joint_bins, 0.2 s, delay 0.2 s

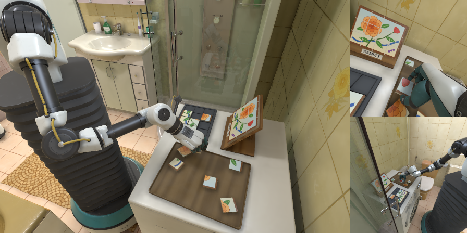R joints -13 37 102 1 -58 79, 412 -477 66, 26 9 -96, 55 -83 8, 28, tips 15 16 124, 15 74 125, 7 44 64, -10 41 57, -21 41 52. Torso joints 445. Base. Camera 108 -892 674, 34 67 -66, 88 -48 -4

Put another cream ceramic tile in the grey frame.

137 133 123 170 138 66 35 128 128 128 128 128 128 128 128 128 128 129 127 128 128 128 128 128 128 128
